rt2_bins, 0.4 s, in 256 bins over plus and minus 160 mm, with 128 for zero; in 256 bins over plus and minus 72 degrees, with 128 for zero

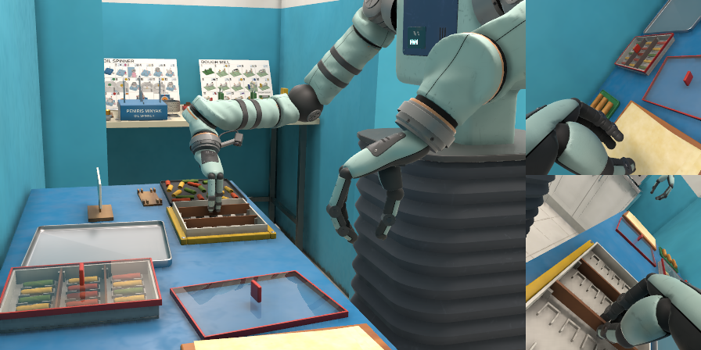R 441 -167 832, -1 5 -100, 9 99 5, 0, tips 12 33 105, 18 44 106, 4 46 105. L 388 430 963, 0 0 -100, -98 17 0, 22, tips 13 -22 105, 17 -56 106, 3 -57 105. Base. Camera 673 1021 1166, -26 -94 -22, -96 26 2

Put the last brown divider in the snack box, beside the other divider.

0 128 127 122 128 128 128 255 128 128 128 128 128 128 128 128 128 128 128 128 128 128 128 185 128 128 128 128 128 128 128 128 128 128 128 128
